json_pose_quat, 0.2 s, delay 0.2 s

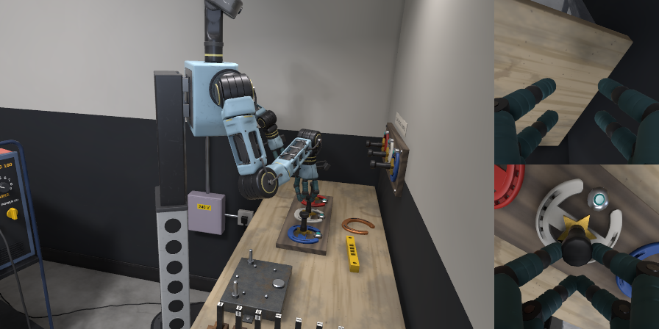R 367 -129 98, 1 0 -100, 8 -100 0, 21, tips 20 -18 129, 19 19 130, -19 4 130, -19 -4 130. L 422 278 110, 39 5 -92, 15 98 12, 38, tips 19 27 131, 19 -27 131, -19 -27 131, -19 27 131. Base. Camera -154 -1258 609, 24 92 -30, 97 -25 3
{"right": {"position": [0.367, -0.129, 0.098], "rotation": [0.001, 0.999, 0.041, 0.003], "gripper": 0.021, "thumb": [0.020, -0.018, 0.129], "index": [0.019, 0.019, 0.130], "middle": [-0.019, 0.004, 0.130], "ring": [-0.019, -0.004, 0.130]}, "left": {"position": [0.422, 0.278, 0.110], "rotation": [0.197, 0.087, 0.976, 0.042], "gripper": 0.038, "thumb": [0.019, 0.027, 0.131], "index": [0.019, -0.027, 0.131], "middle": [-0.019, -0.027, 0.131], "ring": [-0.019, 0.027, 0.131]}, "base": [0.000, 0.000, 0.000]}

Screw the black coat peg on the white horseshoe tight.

{"right": {"position": [0.368, -0.125, 0.098], "rotation": [0.000, 0.996, -0.089, 0.003], "gripper": 0.006, "thumb": [0.019, 0.020, 0.102], "index": [0.018, -0.033, 0.077], "middle": [-0.019, -0.043, 0.069], "ring": [-0.019, 0.043, 0.069]}, "left": {"thumb": [0.019, 0.027, 0.130], "middle": [-0.019, -0.026, 0.131], "ring": [-0.019, 0.026, 0.131]}}
